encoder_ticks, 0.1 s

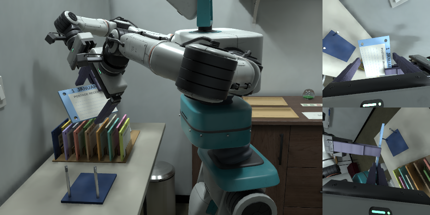R joints 106 29 -91 86 142 -80 24, 401 11 271, -37 57 -74, 40 -62 -68, 5. L joints 111 60 -94 130 94 -48 -72, 431 67 250, 40 -61 -68, 37 -57 73, 122. Torso joints 373. Base. Camera 360 1019 505, -14 -95 -29, -99 15 -3
3253,2381,1018,3023,3666,1137,2319,5,3315,2733,976,3532,3119,1496,1230,122,373,0,0,2048

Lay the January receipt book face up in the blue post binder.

3253,2382,1018,3024,3665,1137,2318,0,3314,2734,977,3533,3119,1496,1229,101,373,0,0,2048
